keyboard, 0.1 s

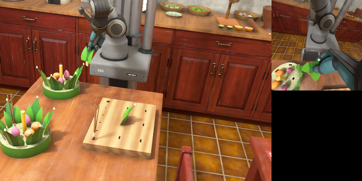R -148 467 1147, -50 87 -4, 55 35 76, 0, tips 12 34 105, 18 48 105, 3 46 106. Camera 678, 5 49 87, 100 -9 0

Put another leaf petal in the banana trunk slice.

> a17 f7 w12 q4 x1
